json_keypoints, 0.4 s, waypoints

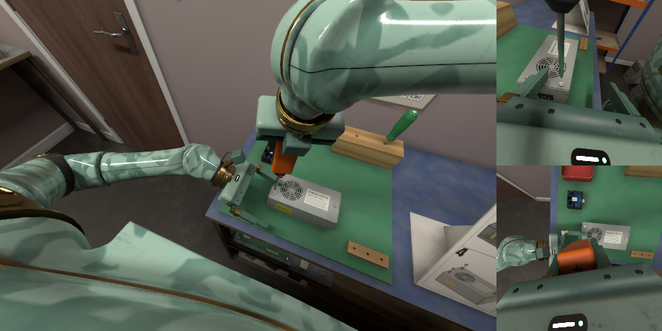R 377 52 1075, 32 11 -94, 30 -95 -1, 42. L 336 50 904, 1 -92 -39, -100 0 -5, 110. Base. Camera 137 28 1348, 52 22 -82, 39 -92 0
{"right": {"points": [338.7, 39.5, 1188.4, 367.8, 81.7, 1075.5, 386.3, 22.6, 1075.2]}, "left": {"points": [334.7, 160.0, 950.6, 271.5, 49.8, 900.7, 401.4, 49.3, 906.8]}, "base": [0.0, 0.0, 0.000]}

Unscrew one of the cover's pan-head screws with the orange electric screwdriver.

{"right": {"points": [339.2, 39.5, 1170.4, 369.7, 77.1, 1057.6, 385.2, 27.6, 1057.2]}, "left": {"points": [335.7, 159.9, 945.7, 270.2, 50.7, 896.5, 400.2, 50.2, 896.4]}, "base": [0.1, -0.2, 0.000]}
